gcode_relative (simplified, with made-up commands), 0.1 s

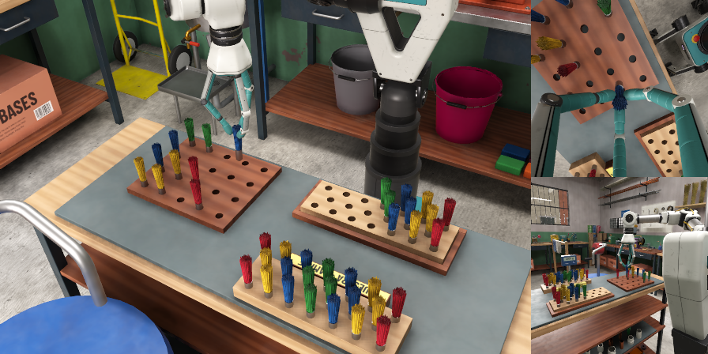R 503 -207 1004, 0 0 -100, -44 90 0, 13, tips 0 -12 198, 11 7 199, -12 7 199. Base. Camera 1303 336 1659, -66 -40 -63, -47 88 -6

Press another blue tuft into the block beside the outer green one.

G91 G1 X-2.2 Y22.7 Z-0.2 A0.0 B0.0 C0.0 S13.6
